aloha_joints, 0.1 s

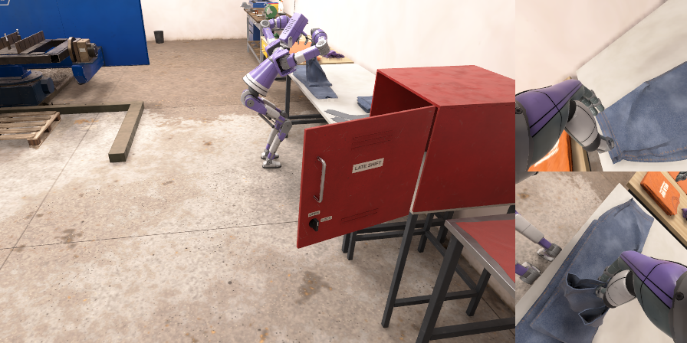R joints 151 25 -78 111 115 -92 1, 377 -15 1005, 6 -46 -88, 3 89 -46, 0, tips 18 51 120, 22 60 126, 5 54 124, -12 51 122. L joints 67 132 -20 107 129 -64 0, 386 439 1051, -11 0 -99, -99 0 11, 52, tips 14 -13 124, 21 -80 126, 4 -80 125, -13 -80 122. Torso joints 260. Base. Camera -580 -3186 1742, 13 86 -50, 99 -14 0
[1.164, 2.304, -0.343, 1.865, 2.253, -1.110, -0.003, 0.54, 0.014, -0.013, 0.124, 0.021, -0.080, 0.126, 0.004, -0.080, 0.125, -0.013, -0.080, 0.122, 2.635, 0.433, -1.358, 1.946, 2.010, -1.610, 0.024, 0.00, 0.018, 0.051, 0.120, 0.022, 0.060, 0.126, 0.005, 0.054, 0.124, -0.012, 0.051, 0.122, 0.260, 0.000, 0.000, 0.000]

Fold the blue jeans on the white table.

[1.166, 2.303, -0.344, 1.865, 2.253, -1.110, -0.004, 0.55, 0.015, -0.013, 0.124, 0.021, -0.081, 0.126, 0.004, -0.080, 0.125, -0.013, -0.080, 0.122, 2.612, 0.337, -1.399, 1.906, 1.977, -1.583, 0.057, 0.00, 0.021, 0.080, 0.100, 0.019, 0.032, 0.112, 0.005, 0.043, 0.118, -0.012, 0.051, 0.122, 0.260, 0.000, 0.000, 0.000]
